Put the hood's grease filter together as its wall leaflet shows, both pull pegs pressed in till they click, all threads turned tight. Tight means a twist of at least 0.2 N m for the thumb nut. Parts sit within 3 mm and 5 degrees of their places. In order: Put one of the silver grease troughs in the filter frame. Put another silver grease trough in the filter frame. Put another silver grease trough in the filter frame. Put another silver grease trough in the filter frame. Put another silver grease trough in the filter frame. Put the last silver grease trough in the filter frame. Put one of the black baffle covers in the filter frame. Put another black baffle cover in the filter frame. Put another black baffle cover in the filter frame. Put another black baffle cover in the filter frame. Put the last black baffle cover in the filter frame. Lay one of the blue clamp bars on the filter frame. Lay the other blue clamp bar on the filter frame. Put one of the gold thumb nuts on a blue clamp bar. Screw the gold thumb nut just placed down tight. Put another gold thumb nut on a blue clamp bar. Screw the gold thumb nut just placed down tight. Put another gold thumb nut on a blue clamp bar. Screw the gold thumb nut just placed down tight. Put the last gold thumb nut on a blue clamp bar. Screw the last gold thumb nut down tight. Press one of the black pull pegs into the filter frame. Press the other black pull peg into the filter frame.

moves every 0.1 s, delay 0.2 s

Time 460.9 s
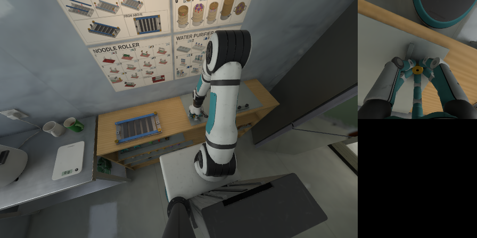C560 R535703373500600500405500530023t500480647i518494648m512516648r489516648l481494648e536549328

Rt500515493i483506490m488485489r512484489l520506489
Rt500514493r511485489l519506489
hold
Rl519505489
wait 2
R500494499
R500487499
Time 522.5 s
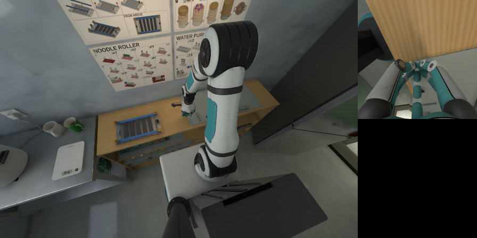C560 R512687366501600500575499566009t500488647i511497647m507510647r492510647l487496647e526539312

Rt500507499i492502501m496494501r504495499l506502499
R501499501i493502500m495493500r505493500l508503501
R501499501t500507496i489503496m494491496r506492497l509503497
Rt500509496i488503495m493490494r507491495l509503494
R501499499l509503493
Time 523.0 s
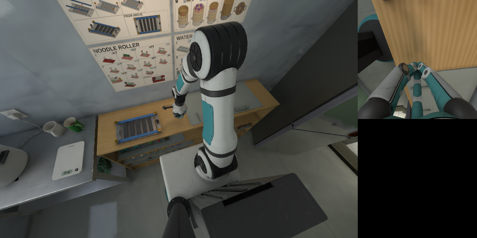C560 R504687364500600500572500570005t500490649i509498651m506509651r494509651l490497651e523539311

R506496502500499500500t500504497i493502497m496494496r503495496l504502495
R514493507500497500500t500487500i509497500m504506498r494508498l491497498
R528486515500494500500t500476499i522493498m513518498r486519500l478493499
R543479522500490500500t500474498i527492497m515520498r485521499l477493498
R551474527500488500500i527492498m513517498r488517499l480494500
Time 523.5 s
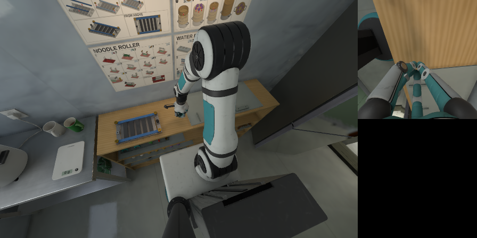C560 R508685366500600500569500572012t500484649i510497651m507511649r492510648l487495647e525539311

R553474528500488500500i514495497
R544478524500490500500l495498500
R532485517500493499500m502502500
R518491509501496499500m501501500
hold
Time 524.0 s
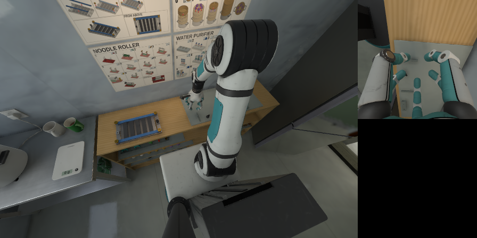C560 R532673379499600500554501584059t500462647i536488647m521530647r478530647l464488647e535537309

hold
hold
hold
hold
hold
R502500499
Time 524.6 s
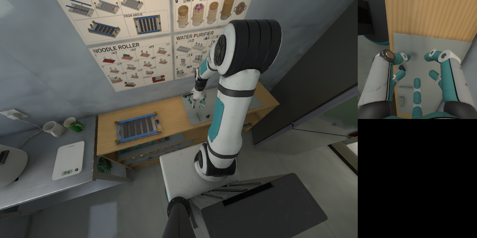C560 R535672381500600500552500585060t500462647i536488646m522531647r477530647l464488646e537537309

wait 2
R502500499
R508505497
R517512494500501500500
R530522490500502500500
R540531487500503500500
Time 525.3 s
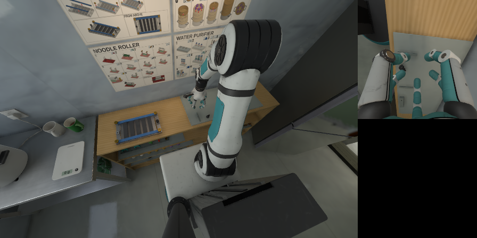C560 R537673381500600500552500585060t500462647i536488646m522531647r477530647l464488646e537537310

R546535485500503500500
R545534485500503500500
R534526488
R522517492500501499500
R510507496
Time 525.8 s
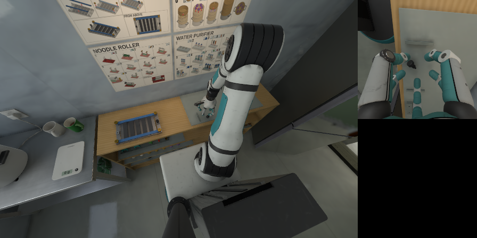C560 R556689374499600500556501583060t500462647i536488646m522531647r477530647l464488646e546542318

R503501498
hold
hold
R500494499
R501488499
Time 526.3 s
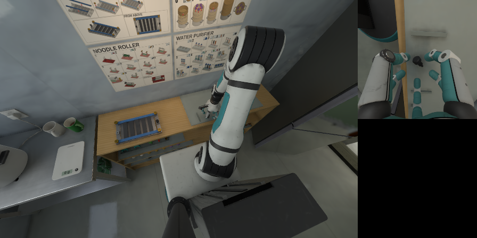C560 R562694372500600500557500582060t500462647i536488646m522531647r477530647l464488646e550544320

R501485499
R500487499
R500492500
R500497499
hold
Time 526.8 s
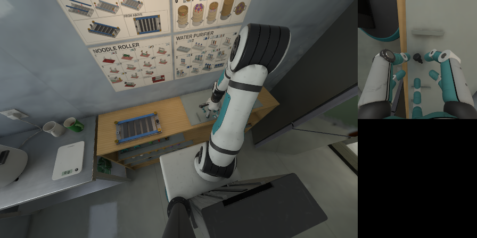C560 R562688372500600500557500582060t500462647i536488646m522531647r477530647l464488646e549541316

hold
Rt500498501i504499501m502502500r499502500l496499501
Rt500485504i518494504m509512503r491512503l484495503
Rt500467504i543486501m520527504r482525503l457486501
Rt500459500i564479487m524532501r475535500l436479488
Rt500466497i557481480m522530497r478531497l442481480
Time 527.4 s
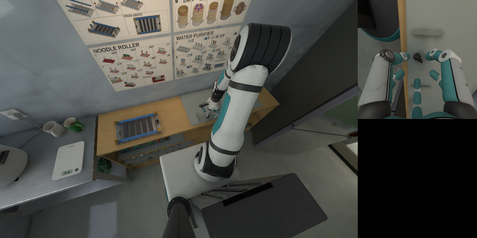C560 R562688372500600500557500582068t500457648i542487648m524534648r475533648l459487648e549541316

Rt500480496m514519495r486520496
Rt500489497l484495488
Ri505498495
Rt500499499
R500501499500501500500t500509500i502500498m498497500r502498500
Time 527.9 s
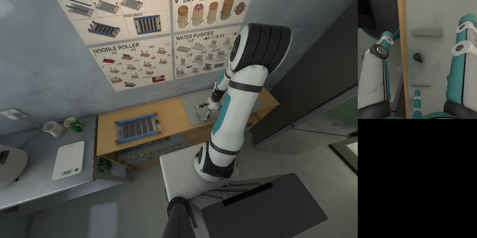C560 R562688372500600500557500582158t500410647i611464631m553572647r448572647l389464631e549541316

R499505499499503501500t500513500m496494500r504495499
R499508500498504502500t500512500m494492500r505492500
R500508500497503502500t500508500m494492500r506492500
R500506499498502502500t500506500m494492500r506492500
Rt500504500m494492500r506491500
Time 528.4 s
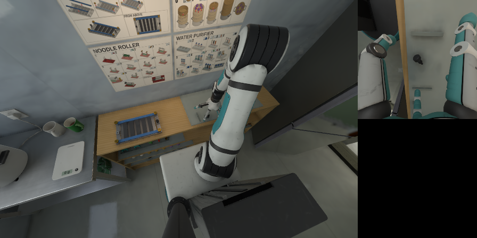C560 R562690372498600498560502580146t500421647i610464632m549567647r452567647l388463629e549543318

R500500499500501500500t500504500m493491500r506492500
Rt500505500m493491500r506491500
Rt500506500m493491500r506491500
Rt500507500m493491500r506491500
Rt500508500m493491500r506491500
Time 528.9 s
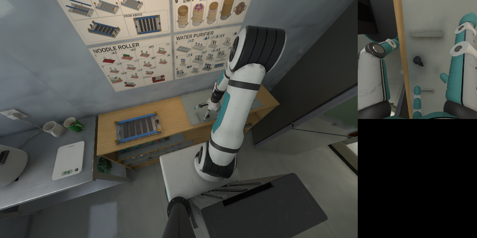C560 R562692372497600496562505578117t500431647i610464632m538552647r461553647l387463629e550544320

Rt500508500m493490500r507491500
Rt500508500m493490500r507491500
Rt500508500m493490500r507491500
Rt500508500m493490500r507491500
Rt500509500m493490500r507490500
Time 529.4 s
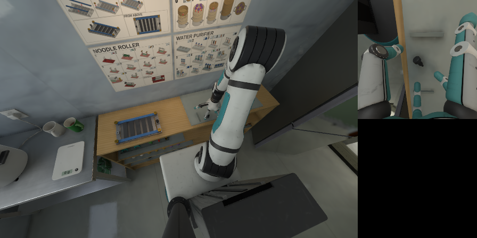C560 R562692372497600496562505578090t500441647i610464632m529540647r470541647l387463629e550544320

Rt500510500m493491500r507490500
Rt500511500m493491500r507490500
Rt500511500m493491500r507490500
Rt500511499m497495499r504495499
Rt500511499m497496499r504495499
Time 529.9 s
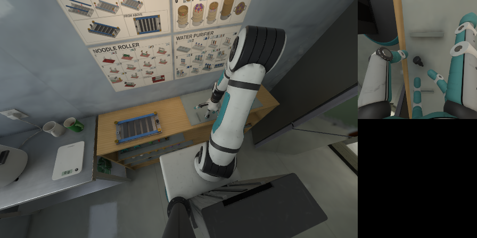C560 R562692372497600496562505578054t500458647i610464632m518525647r481526647l387463629e550544320

Rt500511500
Rt500501500m499499500
Rt500504498i501499499m496495498r504494498l502501502
Rt500502500i503499497m500499500r500499500l499500500
Rt500504501
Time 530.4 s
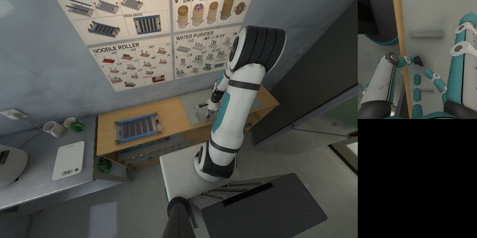C560 R562692372497600496562505578036t500470646i610464632m514520646r486520646l388463629e550544320

Rm502502501
Rt500502499i502499498m499499500r501499500
Rt500502500i503499497m500501501r500501501
Rr500501500
Ri502500498
R500501499
R500506499500499500500i502499498
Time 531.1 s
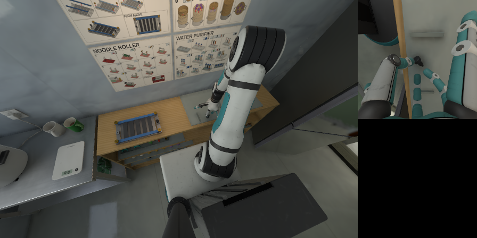C560 R562692372497600496562505578031t500475647i612464630m513519647r486519647l388464630e550544320

R500511499
R500515499500499500500
R500516498i500500499
R500513498
R500508499
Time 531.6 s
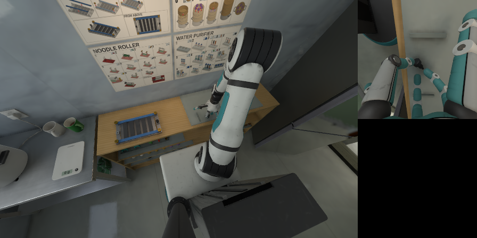C560 R561697372497600496561505579031t500476647i613463629m514519647r486519646l388464630e551547325

R500503499
Ri500500501
hold
Ri500500501
Rt500503500m499498500r501499501
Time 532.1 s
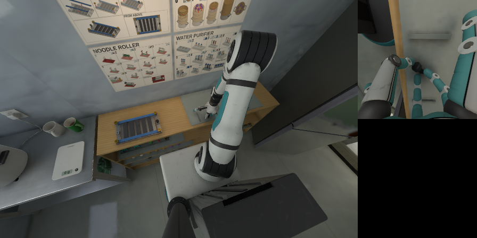C560 R561701372497600496561505579031t500476647i613463629m514519647r486519646l388464630e551549326

Rt500506500m497495500r502496501
Ri501500499r503496500
Rt500506500m497495500r504495500
Rt500506499m496495499r504495499
Rt500506500m498497500r502497500
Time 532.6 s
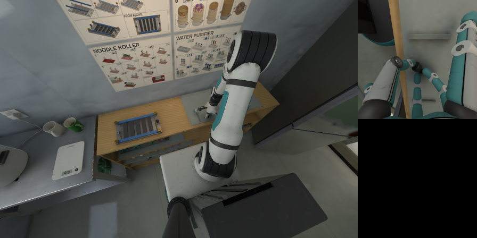C560 R561701372497600496561505579024t500481647i611464631m512516647r488517647l388464630e551549326

Rt500501500m498498499r502498499
Rt500504497i501500499m496496497r504495497l501500500
Rt500508495i498501502m494493495r506492495l503501503
Rt500510494i494502505m493492494r508491494l506502505
Ri493502506l506502505
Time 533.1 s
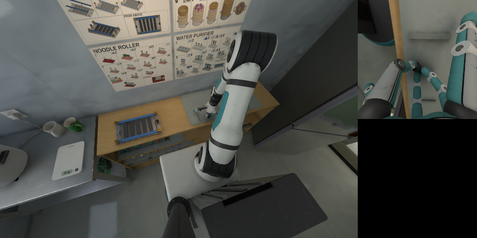C560 R561700372497600496561505579017t500485647i611464631m511513647r489514648l389464631e551549326

Ri493502505l506502505
Ri494502505l506502505
Ri495501503
Ri495502503
hold
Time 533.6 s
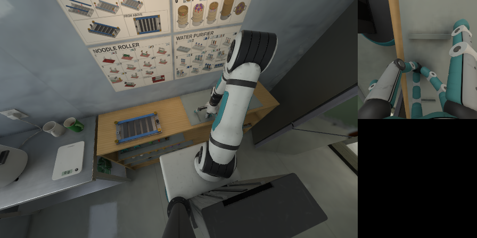C560 R561700372497600496561505579013t500487645i602467639m510510646r489511647l398467639e551549326

R500497499i495502503
R500494499i495501503
R501492499
R501490499
R500488499
